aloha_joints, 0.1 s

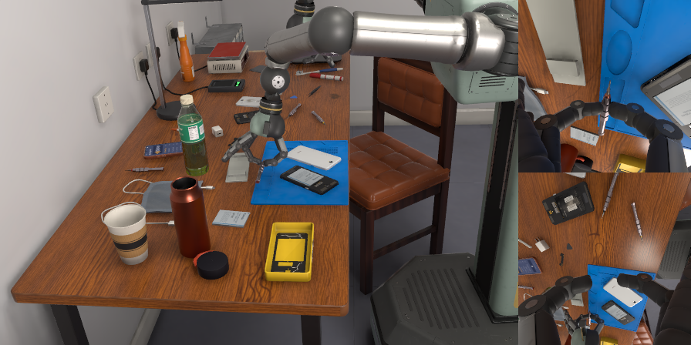R joints 136 56 -122 125 -78 15 -25, 471 -290 213, 17 0 -99, -99 0 -17, 29, tips 0 -24 129, 23 102 130, 0 22 131, -23 102 129. L joints 101 2 -116 81 -74 0 162, 593 31 47, 22 17 -96, -97 13 -20, 5, tips 0 13 130, 23 -98 133, 0 -9 130, -23 -98 133. Torso joints 630. Base. Camera 542 1340 770, 4 -87 -49, -100 0 -8
[1.761, 0.040, -2.020, 1.411, -1.288, -0.001, 2.825, 0.04, 0.000, 0.013, 0.130, 0.023, -0.098, 0.133, 0.000, -0.009, 0.130, -0.023, -0.098, 0.133, 2.367, 0.980, -2.129, 2.183, -1.360, 0.256, -0.437, 0.23, 0.000, -0.024, 0.129, 0.023, 0.102, 0.130, 0.000, 0.022, 0.131, -0.023, 0.102, 0.129, 0.630, 0.000, 0.000, 0.000]

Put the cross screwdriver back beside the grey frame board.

[1.728, 0.014, -2.043, 1.368, -1.278, -0.021, 2.812, 0.00, 0.000, 0.002, 0.122, 0.023, -0.098, 0.133, 0.000, 0.008, 0.119, -0.023, -0.098, 0.132, 2.367, 0.981, -2.129, 2.183, -1.360, 0.256, -0.437, 0.23, 0.000, -0.024, 0.129, 0.023, 0.103, 0.129, 0.000, 0.022, 0.131, -0.023, 0.102, 0.130, 0.630, 0.000, 0.000, -0.001]
